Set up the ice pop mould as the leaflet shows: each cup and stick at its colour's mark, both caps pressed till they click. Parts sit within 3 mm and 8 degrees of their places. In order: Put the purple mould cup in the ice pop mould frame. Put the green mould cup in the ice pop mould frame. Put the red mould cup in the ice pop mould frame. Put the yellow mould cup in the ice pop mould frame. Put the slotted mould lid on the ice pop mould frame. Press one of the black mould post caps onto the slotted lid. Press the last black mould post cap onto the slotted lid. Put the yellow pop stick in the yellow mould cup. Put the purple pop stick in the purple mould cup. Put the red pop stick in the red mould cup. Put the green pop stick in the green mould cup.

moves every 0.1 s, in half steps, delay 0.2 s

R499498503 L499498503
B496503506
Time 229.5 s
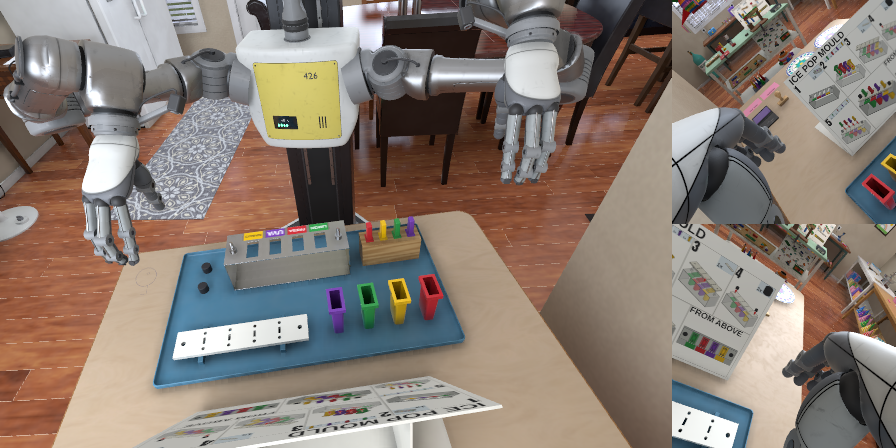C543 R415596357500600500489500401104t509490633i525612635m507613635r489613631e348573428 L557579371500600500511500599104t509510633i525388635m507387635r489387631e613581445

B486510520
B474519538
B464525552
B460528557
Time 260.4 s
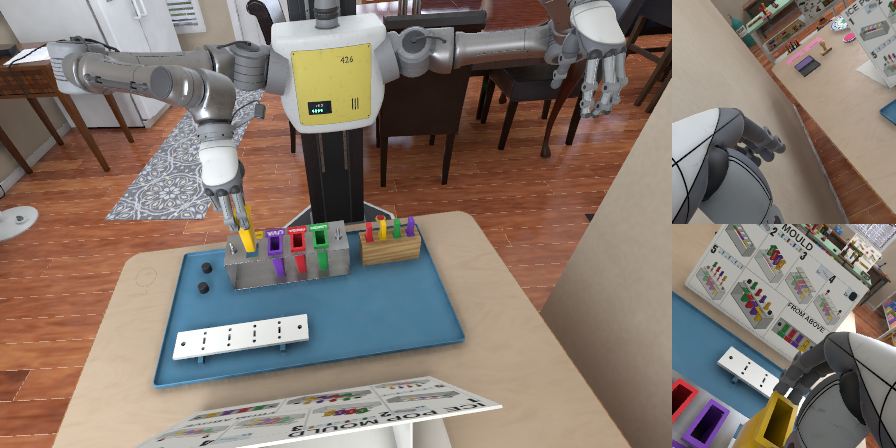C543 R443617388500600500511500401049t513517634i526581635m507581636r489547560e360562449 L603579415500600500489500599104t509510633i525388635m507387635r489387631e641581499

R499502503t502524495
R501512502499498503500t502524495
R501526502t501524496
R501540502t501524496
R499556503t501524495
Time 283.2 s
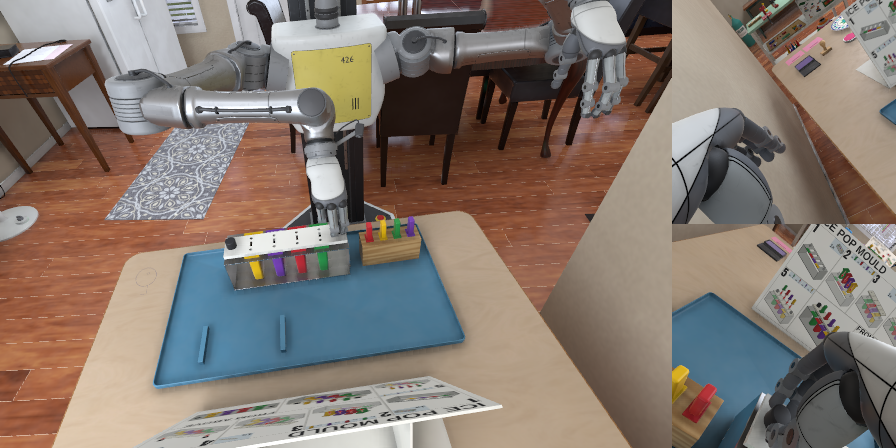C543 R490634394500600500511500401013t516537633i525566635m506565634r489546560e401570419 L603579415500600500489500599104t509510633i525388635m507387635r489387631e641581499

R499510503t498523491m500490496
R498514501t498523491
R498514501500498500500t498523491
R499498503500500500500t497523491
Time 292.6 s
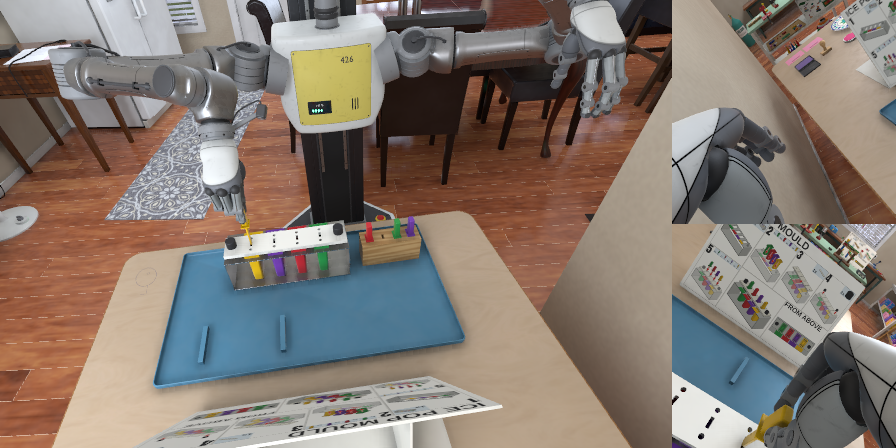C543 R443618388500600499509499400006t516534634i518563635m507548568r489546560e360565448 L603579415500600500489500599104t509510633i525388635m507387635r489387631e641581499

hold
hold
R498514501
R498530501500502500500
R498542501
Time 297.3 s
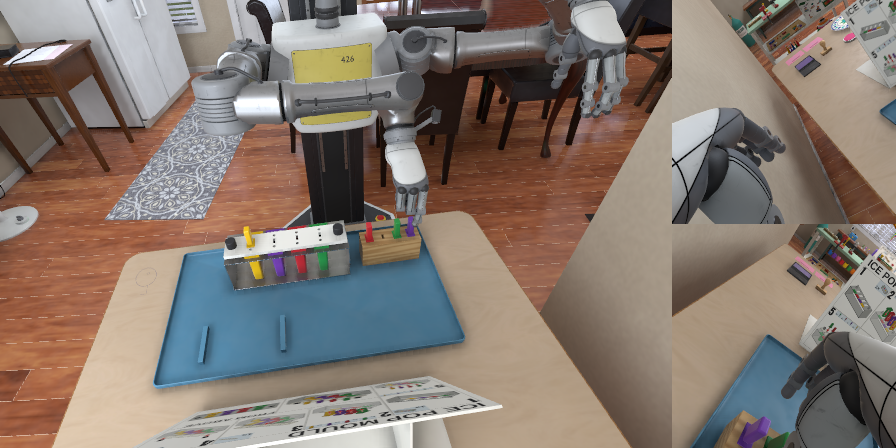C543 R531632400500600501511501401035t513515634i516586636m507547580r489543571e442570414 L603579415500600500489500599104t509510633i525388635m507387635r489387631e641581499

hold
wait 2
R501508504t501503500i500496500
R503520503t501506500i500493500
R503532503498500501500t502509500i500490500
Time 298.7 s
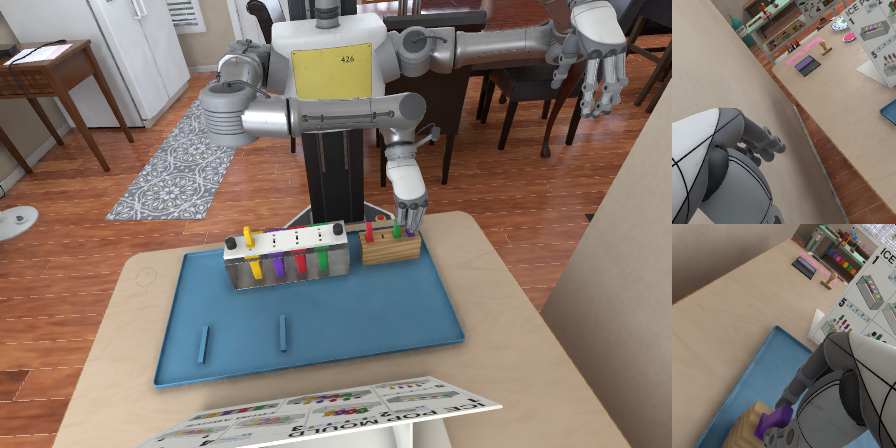C543 R532642400500600500511500401006t516534635i517566636m507547580r489543571e444576413 L603579415500600500489500599104t509510633i525388635m507387635r489387631e641580499

R498474501t501513496i502488496
R497450503t501513497m500500496r500500497
R497418503t501513496m500500497r500500497
R496394501t501513497m500500497r500500497
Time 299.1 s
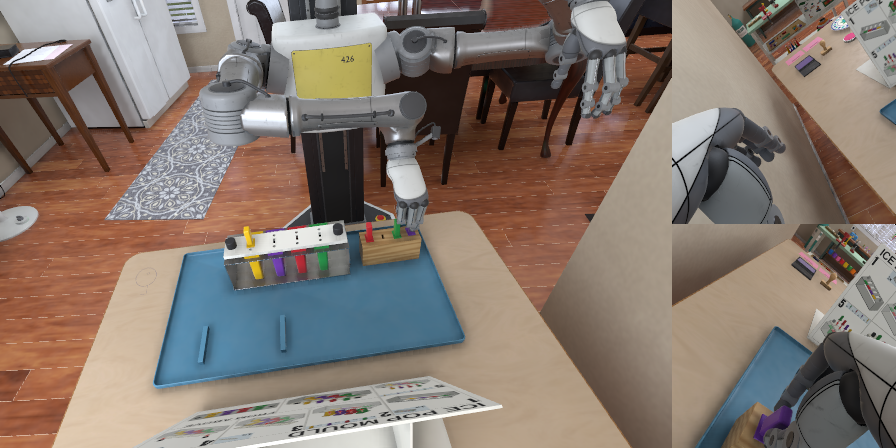C543 R532639400500600500511500401005t516533634i518562635m507547576r489543568e443573413 L603579415500600500489500599104t509510633i525388635m507387635r489387631e641580499

R487384499t501513496m500500497r500501497
R473390497t501512496m500500497r500501497
R443412492e445464506
R414436488t501512497m500500497r500501497
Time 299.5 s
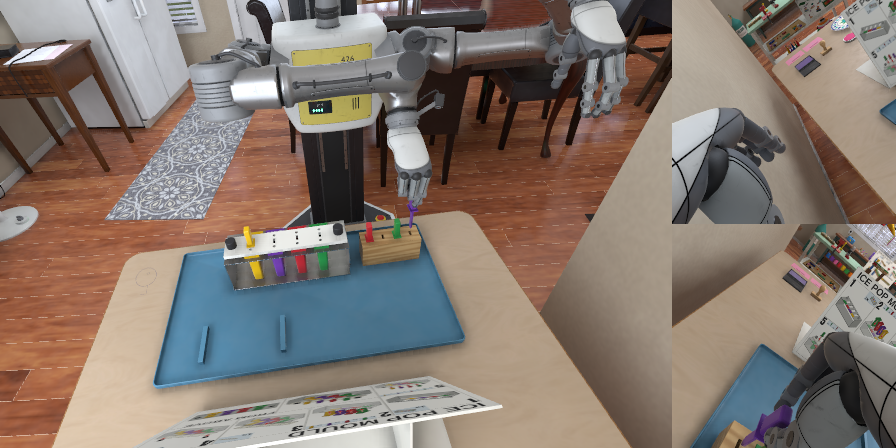C543 R530618400500600500511500401005t516534634i518563635m507547572r489544564e439560416 L604579415500600500489500599104t509510633i525388635m507387635r489387631e641580499

R393466483
R384488483
R384502483t501512497m500501498r500501499
R382506483
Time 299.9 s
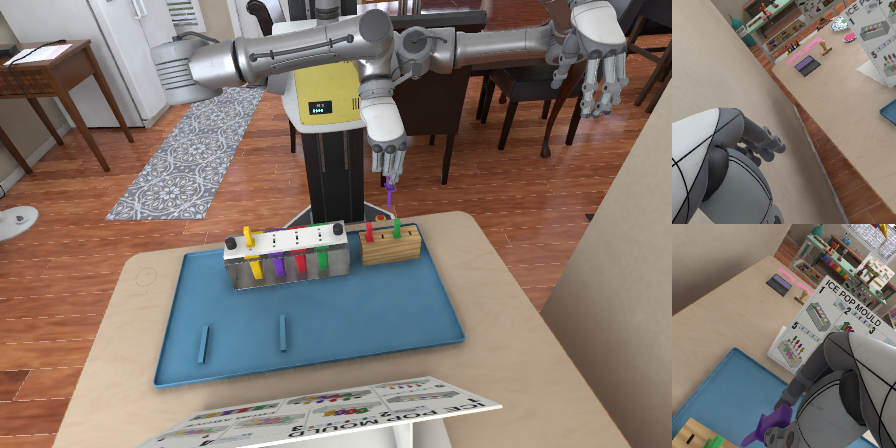C543 R512606398500600499511499401005t516534634i518563635m507547569r489545561e419557418 L603579415500600500489500599104t509510633i525388635m507387635r489387631e641581499

R382508483
R382508483
R384508483
R384508483
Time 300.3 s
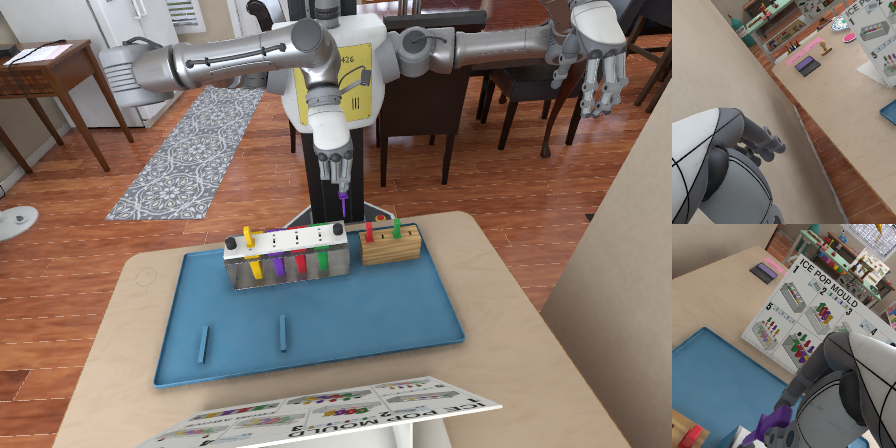C543 R488608394500600499511499401006t516534634i518563635m507548568r489546560e394559424 L603579415500600500489500599104t509510633i525388635m507387635r489387631e641581499

R385510484
R392516486
R421526490
R453530495
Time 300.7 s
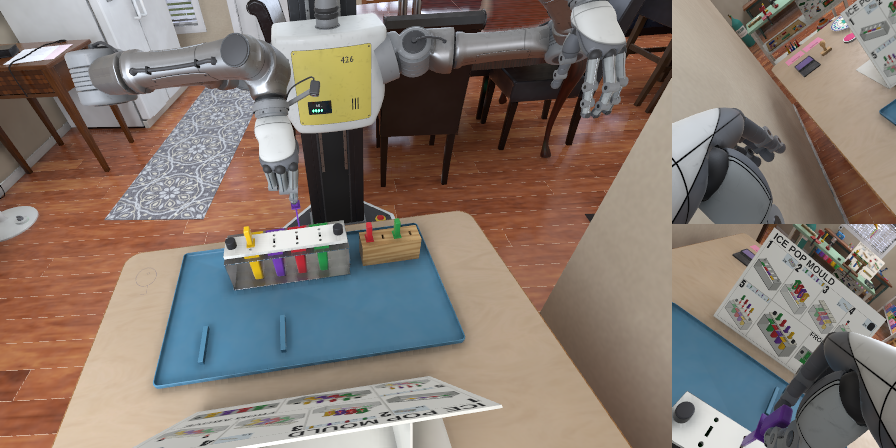C543 R464610390500600499511499401006t516534634i518563635m507548567r489546560e373563436 L603579415500600500489500599104t509510633i525388635m507387635r489387631e641581499

R481520496
R496508500
hold
hold
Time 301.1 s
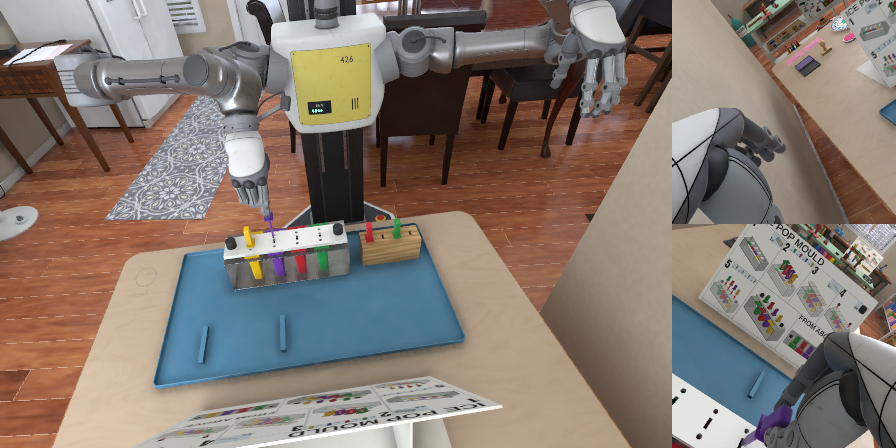C543 R455615389500600500511500401006t516534634i518563635m507548567r489546560e368565439 L603579415500600500489500599104t509510633i525388635m507387635r489387631e641581499

hold
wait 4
R499500503
R497504503499504496500
R497508503499506496500
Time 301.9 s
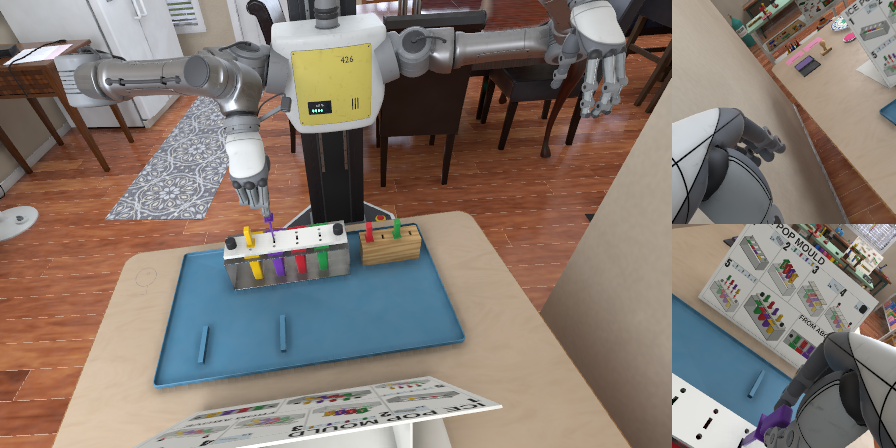C543 R455615389500600500511500401006t516534634i518563635m507548567r489546560e369565439 L603579415500600500489500599104t509510633i525388635m507387635r489387631e641581499

R497510503
R499510503
R499510503
R498508501
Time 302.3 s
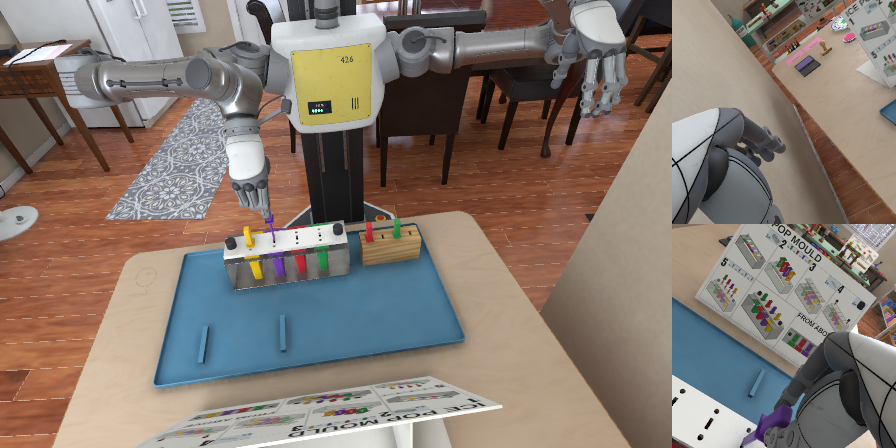C543 R455617389501600499508499400006t516534634i518563635m507548567r489546560e368566439 L603579415500600500489500599104t509510633i525388635m507387635r489387631e641581499

hold
hold
hold
R499512503t503512496m500501500
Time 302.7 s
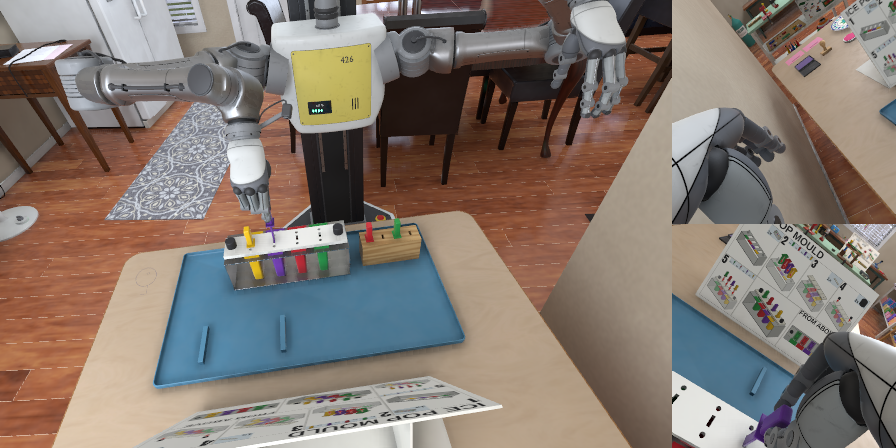C543 R455619389501600499508499400006t516534634i518563635m507548567r489546560e368567439 L603579415500600500489500599104t509510633i525388635m507387635r489387631e641581499

R499530503
R499542503
R499544503
R499540503t503512497
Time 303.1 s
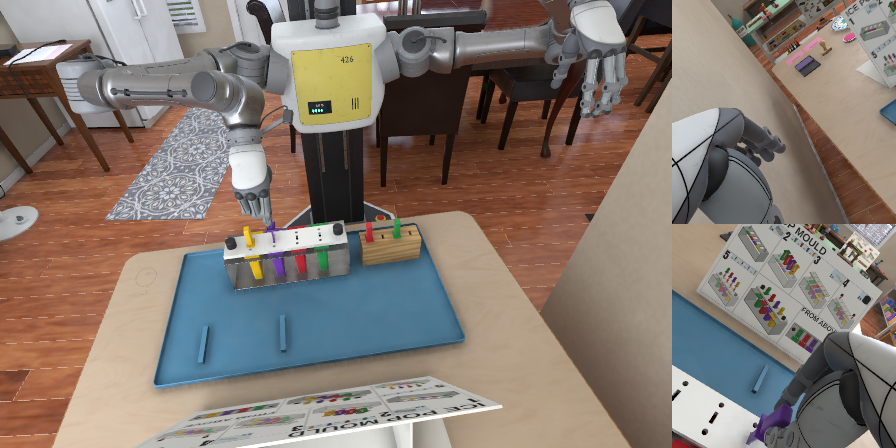C543 R455624389501600499508499400006t516534633i517563635m507549567r489546560e368569439 L603579415500600500489500599104t509510633i525388635m507387635r489387631e641581499

R499534503
R499520503
Rt503512497
Rt503512497
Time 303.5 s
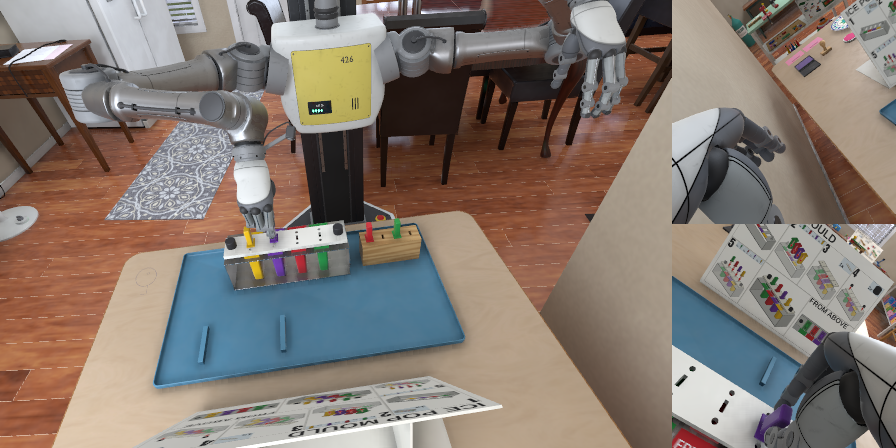C543 R455631389501600499508499400006t516534634i517563635m507549567r489546560e368573438 L603579415500600500489500599104t509510633i525388635m507387635r489387631e641581499

Rt503512497
R498498501t503509498i501491498
Rt501503499i500497499
R498496501t500499500i500500499
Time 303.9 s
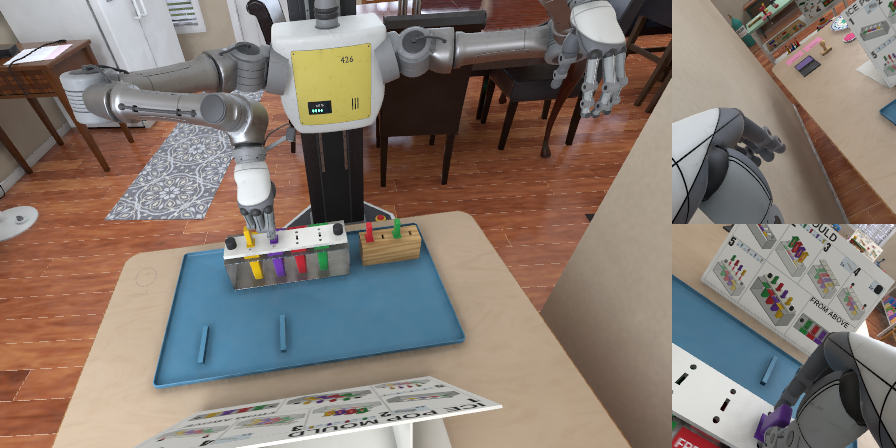C543 R455631389501600499508499400006t516534634i517563636m507549567r489546560e368573438 L603579415500600500489500599104t509510633i525388635m507387635r489387631e641581499

Ri500500499
R499492503t500499500i500501500
R499478503
R499458503t500497500i500503500
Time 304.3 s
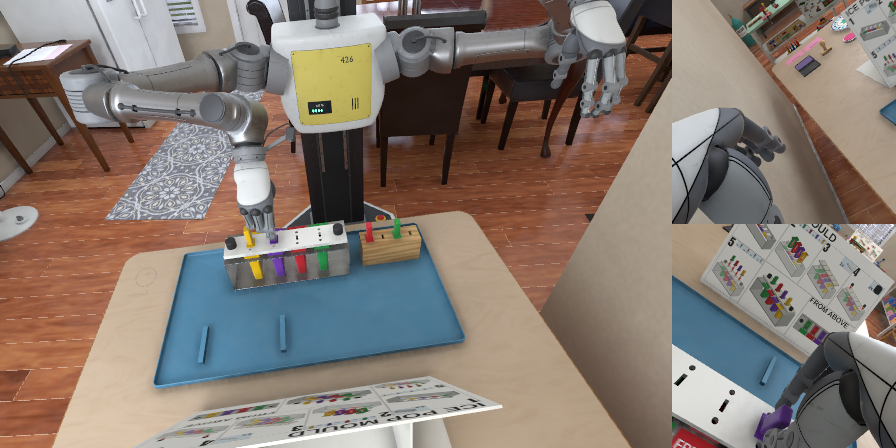C543 R455631389501600499508499400009t516532634i517565635m507549568r489546560e368572438 L603579415500600500489500599104t509510633i525388635m507387635r489387631e641581499

R499430503t499494500i500508500m500498503r500499503
R505414502t498490500i499512500m500499504r500498506
R538432509t498489500i499513500m499499508r500497507
R570468516t498489500i499512500m499499508r500499506
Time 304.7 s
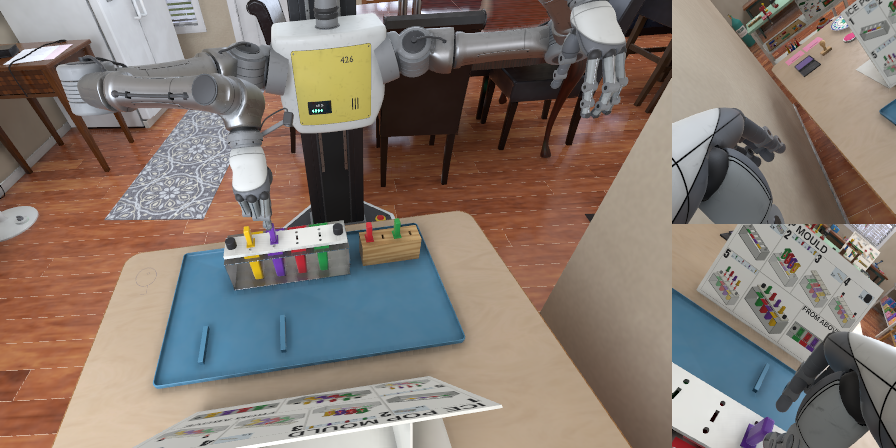C543 R456618389501600499508499400018t515526634i517573635m507547570r489545563e368567439 L603579415500600500489500599104t509510633i525388635m507387635r489387631e641581499

R591502519t499492500i500509500m499500507r500500505e581490443
R597520518501498502500m500500504r500500503e588500440
R596528521t500499500r500500502e594510442
R596530521m500500501e596514448
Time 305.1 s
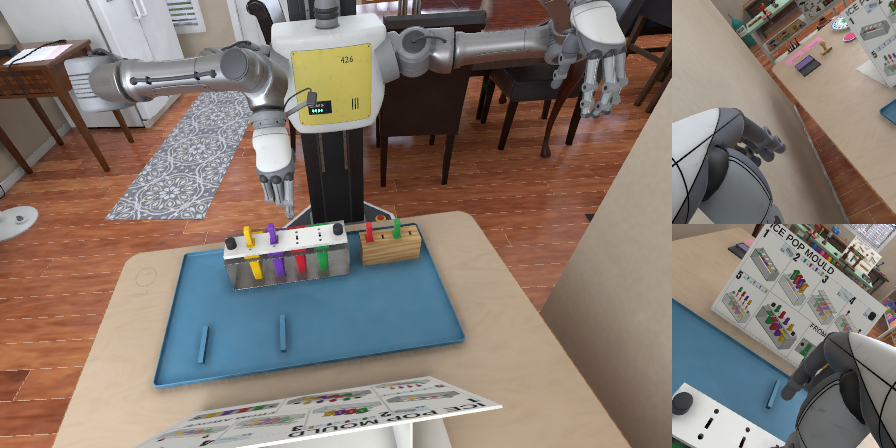C543 R473616392501600500509500400035t513515634i516585635m506547579r489544570e383565428 L603579415500600500489500599104t509510633i525388635m507387635r489387631e641581499

R596532521m500500501
R593532520500498500500
R589536519
R580540518
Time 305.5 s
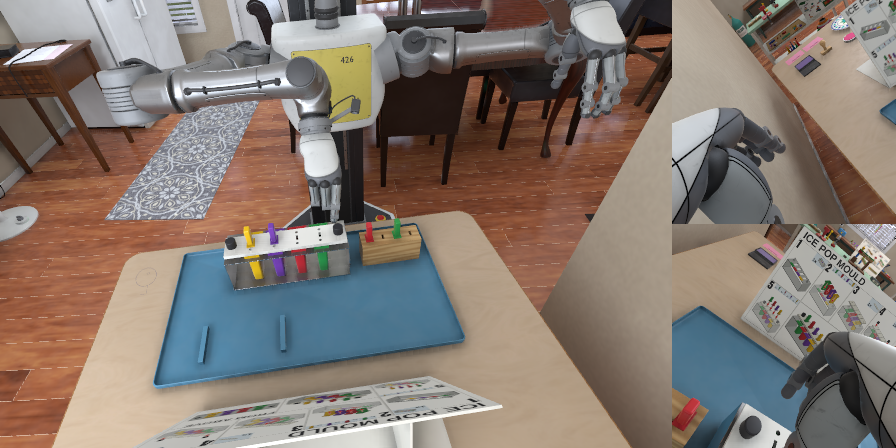C543 R493623396500600500509500400035t513515634i516586635m507547580r489544571e404567418 L604579415500600500489500599104t509510633i525388635m507387635r489387631e641581499

R556538513
R528534506
R508520503499498498500
hold
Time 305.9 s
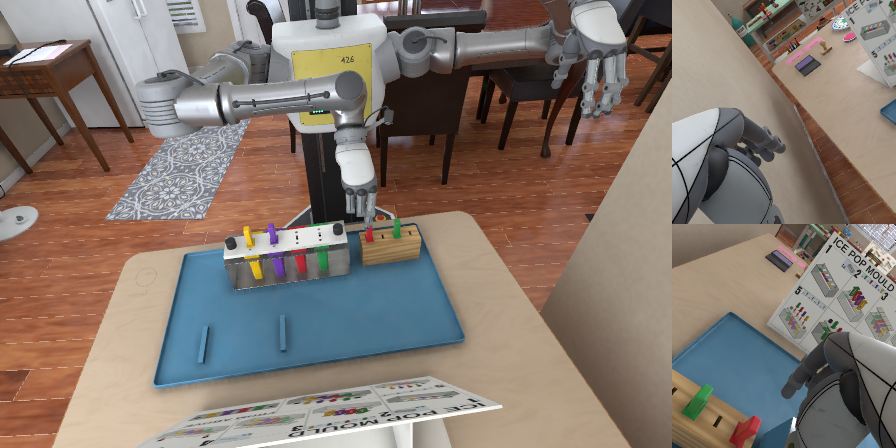C543 R506631398500600500510500400035t513515634i516586635m507547580r489544571e417572414 L604579415500600500489500599104t509510633i525388635m507387635r489387631e641581499

hold
hold
R503510501i500498500
R504522500t501504500i500495500
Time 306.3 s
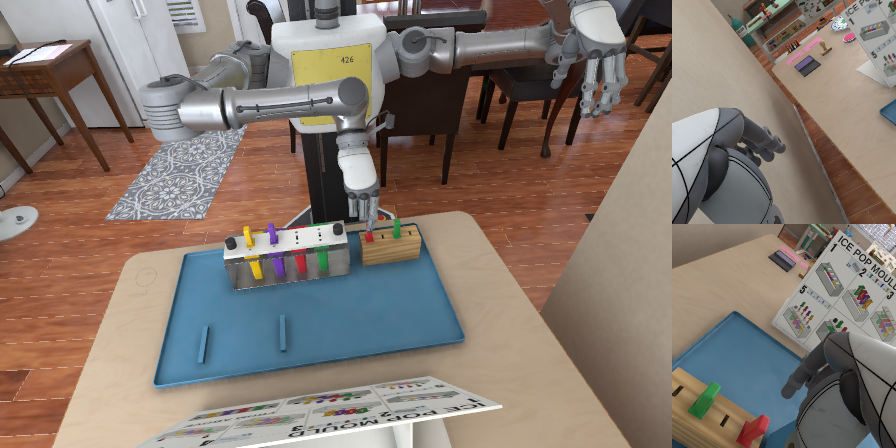C543 R506632398500600500511500401035t513515634i516586635m507547580r489544571e417572414 L603579415500600500489500599104t509510633i525388635m507387635r489387631e641581499

R504532499t501507500i500492500
R502536499t502510500i500490500
R500534500t502510500i500489500
R499526503t501509500i500489500
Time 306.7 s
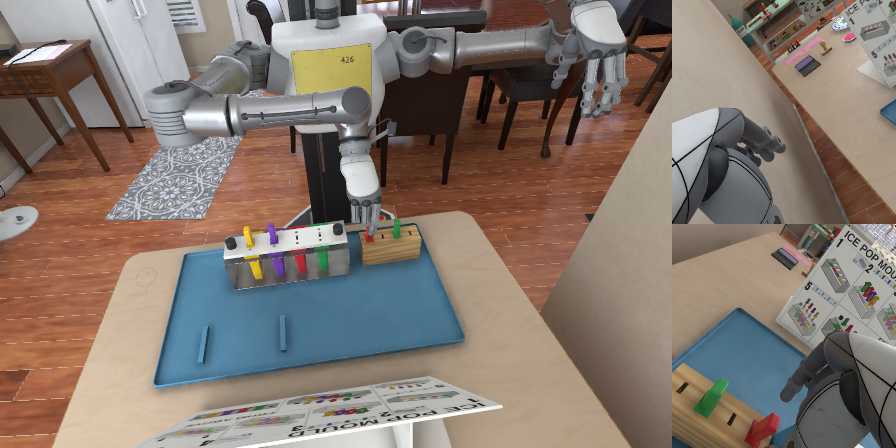C543 R508638398500600500511500401025t514522634i516578635m507547580r489544571e419576413 L603579415500600500489500599104t509510633i525388635m507387635r489387631e641581499

R499514503t501509500i500489500
Rt501509500i500494500
Rt502509500i501494500
Rt500500499i501496499
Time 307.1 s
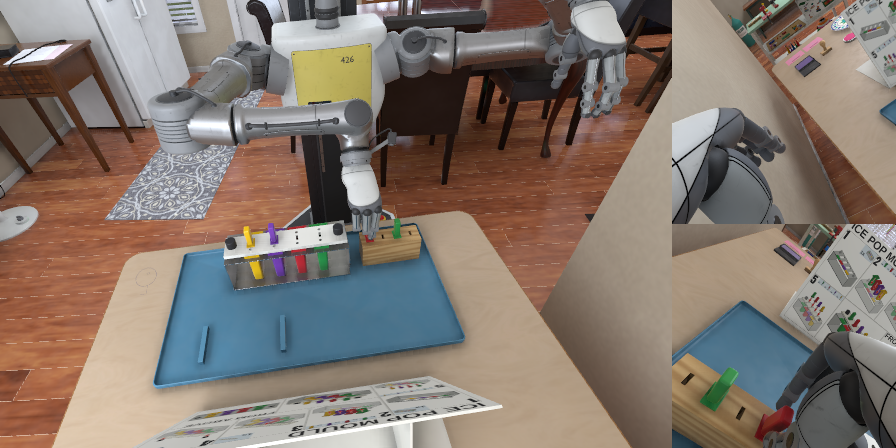C543 R508642398500600500511500401007t516533634i517566636m507547580r489544571e419578413 L603579415500600500489500599104t509510633i525388635m507387635r489387631e641581499

Rt500503498i502490497m500500498r500500498
Rt500509497i502486495m500500496r500500497
R498486501t501512497r500500497
R498464501t501513496m500500497r500500497
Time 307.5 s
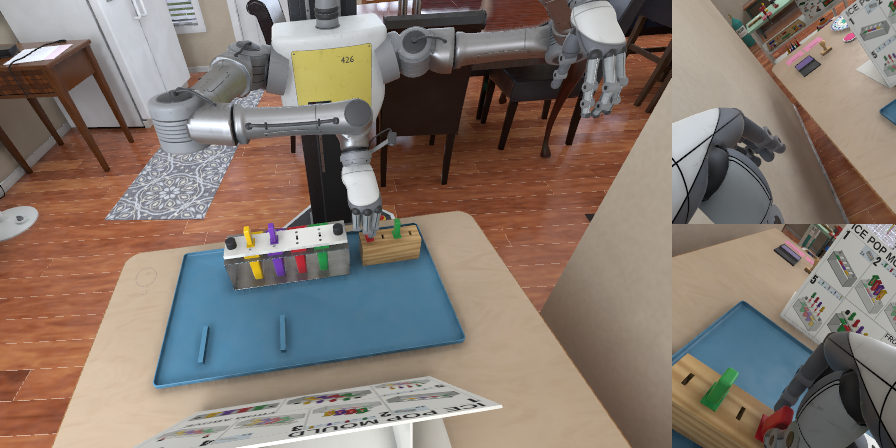C543 R508642398500600500511500401006t516532634i518562635m507547578r489544569e419578413 L603579415500600500489500599104t509510633i525388635m507387635r489387631e641581499

R498434501t501513496m500500497r500500497
R497406503t501513496m500500497r500500497
R490388502t501512497m500500497r500501497
R475388497t501512497m500500497r500501497
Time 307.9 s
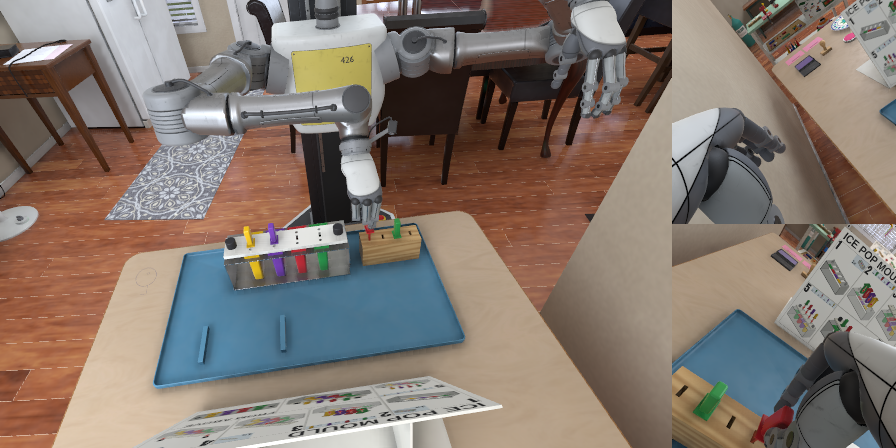C543 R508630398500600500511500401005t516533634i517562635m507547574r489544566e418571414 L603579415500600500489500599104t509510633i525388635m507387635r489387631e641581499

R450404492
R420428488t501513497m500500497r500501497
R399456483
R387478479501498502500t501513496m500500497r500501498
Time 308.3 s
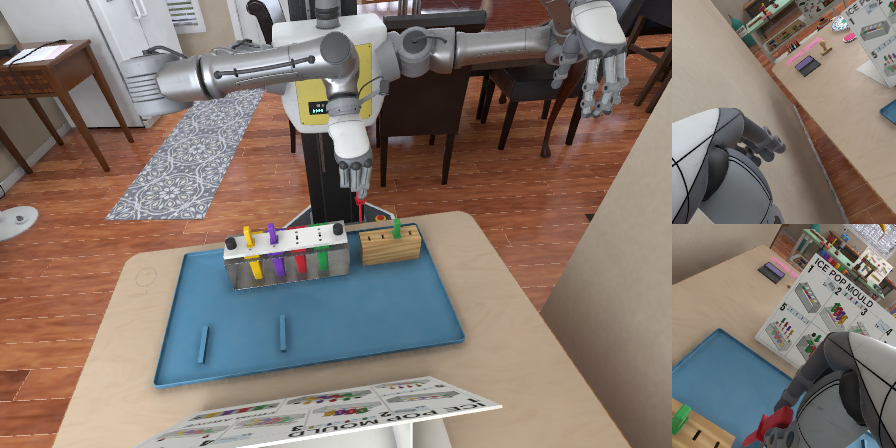C543 R498610396500600500511499401006t516533634i517562635m507548571r489545562e408560419 L604579415500600500489500599104t509510633i525388635m507387635r489387631e641581499

R385498480
R390514480t502512496m500501498r500501499
R411528485
R446538493
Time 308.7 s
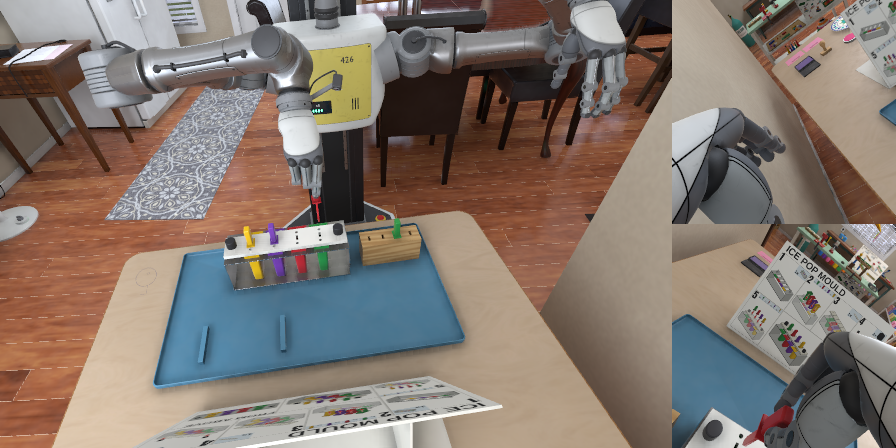C543 R475609392500600500512500401006t516534634i517563635m507548568r489546560e385562428 L603579415500600500489500599104t509510633i525388635m507387635r489387631e641581499

R476534499
hold
R498502501
hold
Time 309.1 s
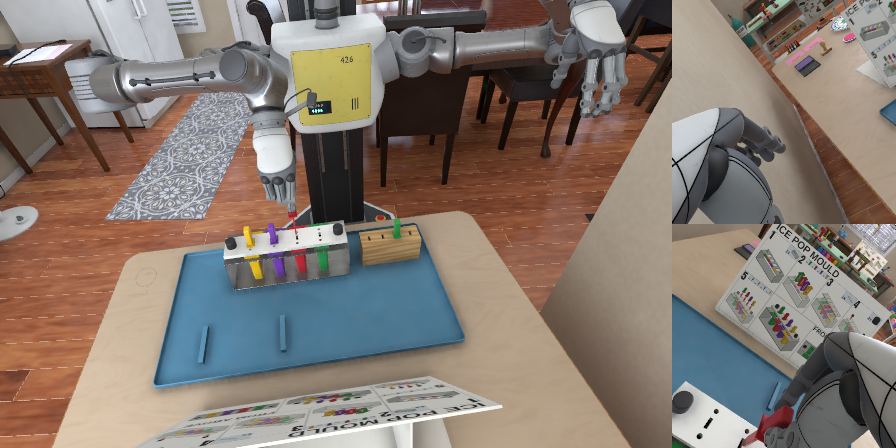C543 R468615391500600500512500401006t516534634i517563635m507549568r489547560e379565431 L603579415500600500489500599104t509510633i525388635m507387635r489387631e641581499

hold
R499502503499502498500
R499506503497504499500
R499508503497504499500
R499508503
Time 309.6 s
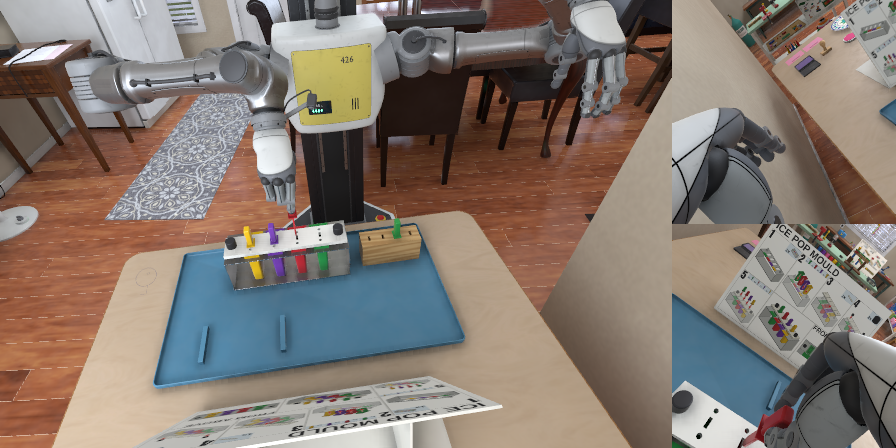C543 R468616391500600500511500401006t516534634i517563635m507549568r489547560e379565431 L603579415500600500489500599104t509510633i525388635m507387635r489387631e641581499

R499510503
R499510503
R498506501
R498502501
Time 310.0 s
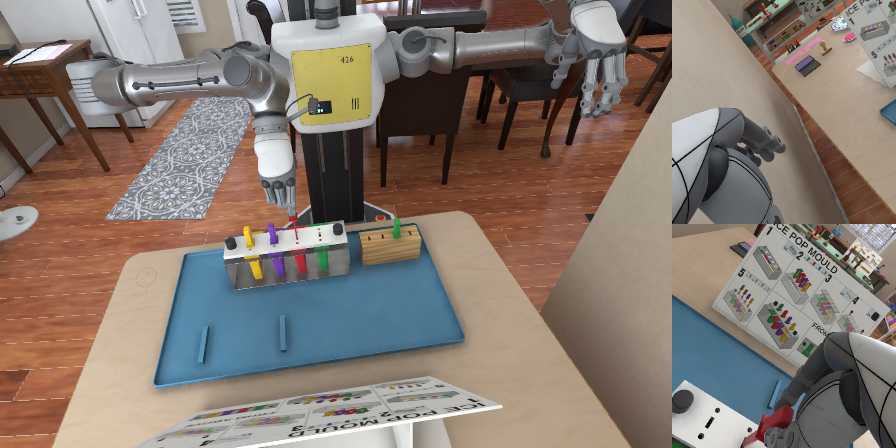C543 R468618391500600499509499400006t516534634i517563635m507549568r489547560e379566431 L603579415500600500489500599104t509510633i525388635m507387635r489387631e641581499

hold
hold
hold
R499514503500502500500
R497530503
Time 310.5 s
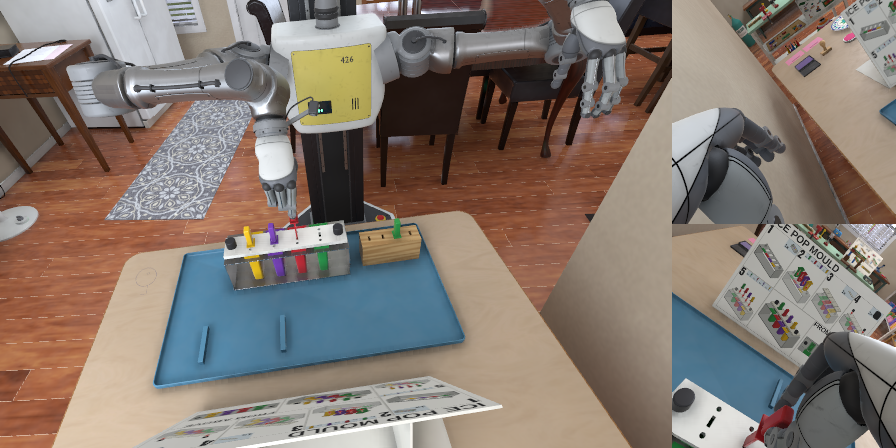C543 R468619391500600499509499400006t516534634i517563635m507549568r489547560e379567431 L603579415500600500489500599104t509510633i525388635m507387635r489387631e641581499

R497540503
R498542501
R498540501
R499536503
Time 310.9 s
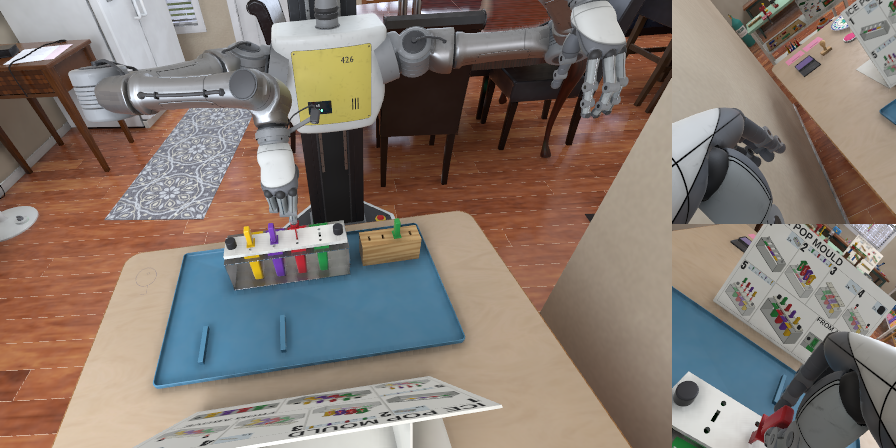C543 R468625391500600499509499400006t516534634i517563635m507549568r489547560e379570430 L603579415500600500489500599104t509510633i525388635m507387635r489387631e641581499

R499520503
hold
hold
hold
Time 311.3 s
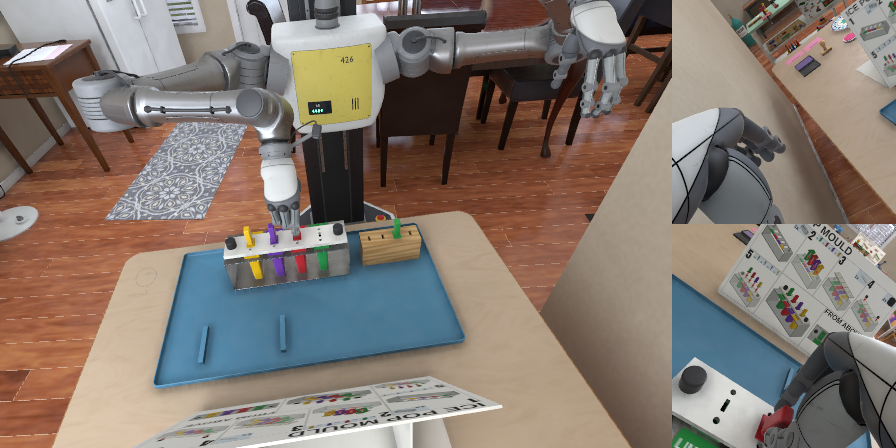C543 R468631391500600499509499400006t516534634i517563635m507549568r489547560e379573429 L603579415500600500489500599104t509510633i525388635m507387635r489387631e641581499

Rt501506499i501494499
R499496503t500501500i500499500
Rt500499500i500500499
R499492503i500500499
R498476501t500499500i500501500
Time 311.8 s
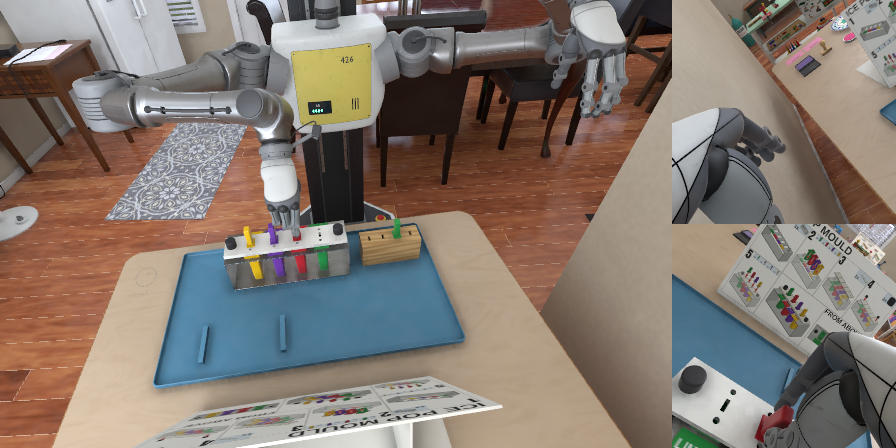C543 R468631391500600499509499400007t516533634i517564636m507549568r489547560e379573429 L603579415500600500489500599104t509510633i525388635m507387635r489387631e641581499

R498454501i500501500
R501424502t499495500i499505500m500500501r500500501
R510408505t499492500i499511500m500500502r500498505
R544434509t498489500i499514500m500499508r500499505
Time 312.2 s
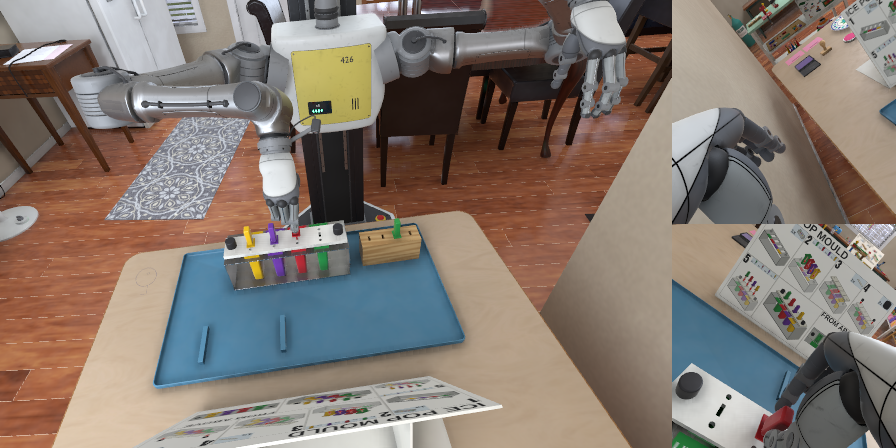C543 R468625391500600499509499400010t515531634i517565635m507549568r489547560e379569430 L603579415500600500489500599104t509510633i525388635m507387635r489387631e641581499

R580476514t498489500i500513500m500499505r500499506
R603510516502498499500t498490500i500511500m500499508r500499506
R605524517t499494500m500500506r500499505
R602530521t500498500r500499504
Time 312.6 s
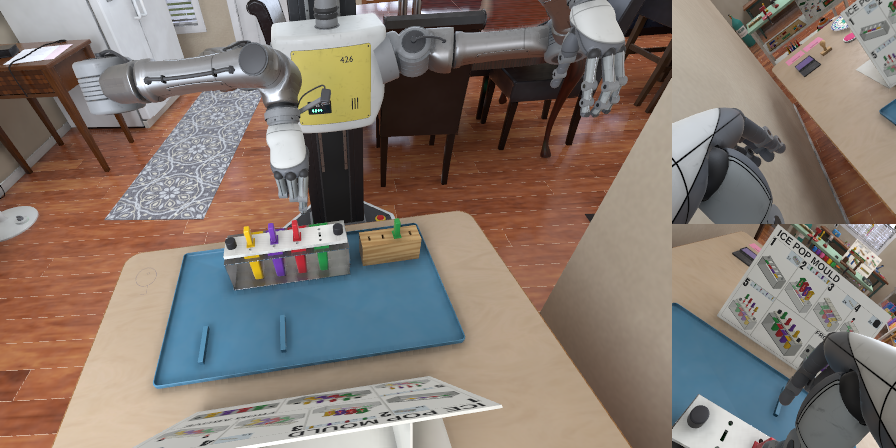C543 R480614392500600499509499400029t513519634i516581635m507547574r489545566e393565423 L603579415500600500489500599104t509510633i525388635m507387635r489387631e641581499

R602528521
R602530519500498500500t500501500
R602530519
R597534518
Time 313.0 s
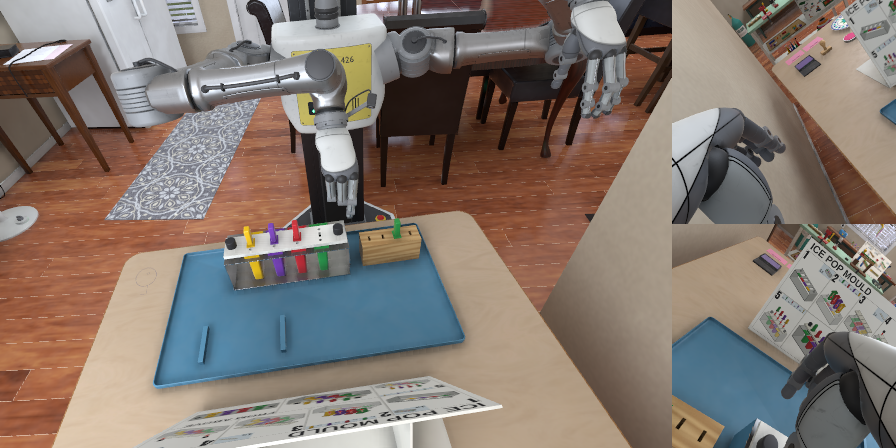C543 R502620396500600500509500400035t513515634i516586635m507547580r489544571e415567415 L603579415500600500489500599104t509510633i525388635m507387635r489387631e641581499

R590538517
R563540512
R533536507499498498500
R510522503
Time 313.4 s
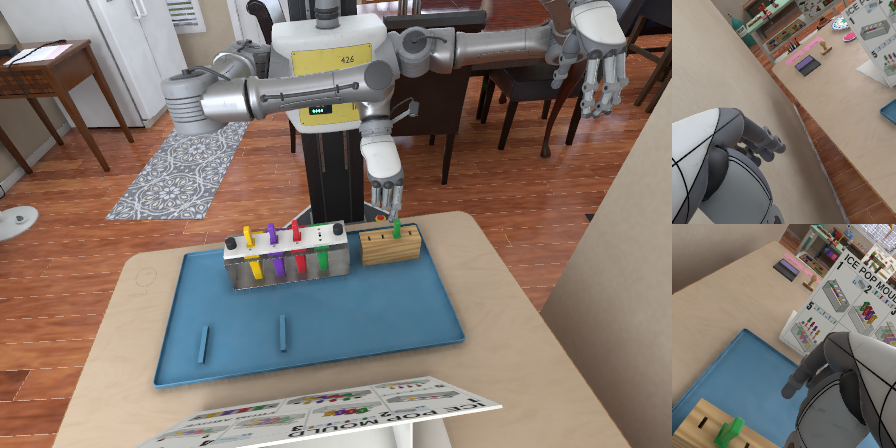C543 R522628399500600500510500400035t513516634i516586635m507548580r489544571e434571413 L604579415500600500489500599104t509510633i525388635m507387635r489387631e641581499

hold
hold
hold
R495510504i500498500
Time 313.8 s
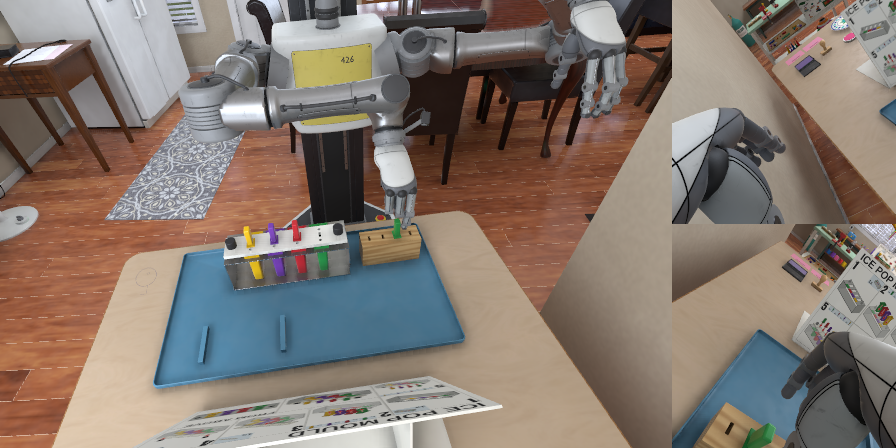C543 R525632399500600500511500401035t513516634i516586635m507547580r489544571e436573413 L603579415500600500489500599104t509510633i525388635m507387635r489387631e641581499

R493522505t501504500i500495500
R493530503t501507500i500492500
R493532503498500501500t502510500i500490500
R495532504t502510500i500489500
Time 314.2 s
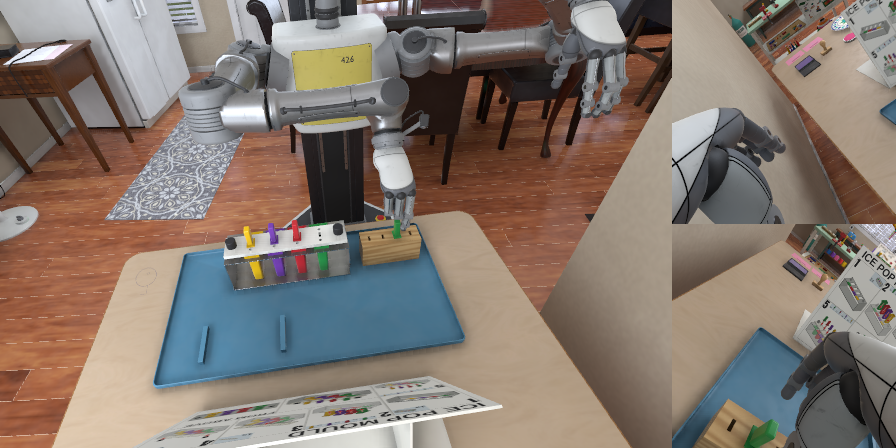C543 R524635399500600500511500401031t513518634i516582635m507547580r489544571e435575413 L603579415500600500489500599104t509510633i525388635m507387635r489387631e641581499

R497528503t501509500i500489500
R498516501t502509500i501489500
Rt501509500i500495500
Rt501509500i500495500
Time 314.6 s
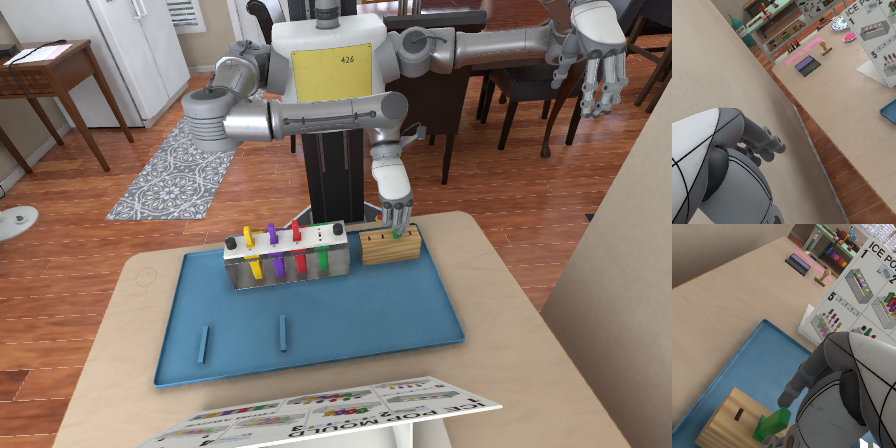C543 R524642400500600500511500401013t515529634i516569636m507547580r489544571e435578412 L603579415500600500489500599104t509510633i525388635m507387635r489387631e641581499

Rt500500499i501496499
R498494501t500503498i502490497m500500498r500500498
R498478501t500508496i502486495m500500496r500500497
R498458501t501511497i502489496r500500497
